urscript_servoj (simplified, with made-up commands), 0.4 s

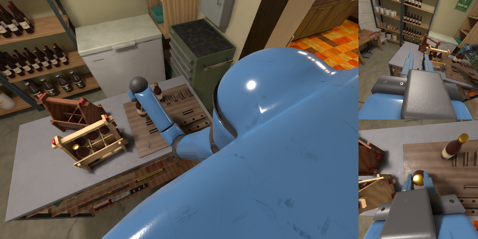R joints 6 18 104 -4 -90 7, 628 -287 241, 51 -12 -85, -24 -97 0, 28. L joints 96 -6 143 100 -109 -40, 270 403 445, 96 -24 -13, -24 -97 5, 26. Torso joints 826. Base. Camera 79 -50 878, 37 -39 -84, -72 -69 0
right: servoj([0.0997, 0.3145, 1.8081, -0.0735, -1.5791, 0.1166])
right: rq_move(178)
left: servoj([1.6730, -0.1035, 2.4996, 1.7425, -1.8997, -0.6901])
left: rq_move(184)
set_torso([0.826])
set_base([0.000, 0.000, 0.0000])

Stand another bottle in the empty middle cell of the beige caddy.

right: servoj([-0.0846, 0.2319, 2.0438, -0.1630, -1.7418, 0.2459])
right: rq_move(255)
left: servoj([1.6749, -0.1032, 2.4982, 1.7441, -1.9010, -0.6907])
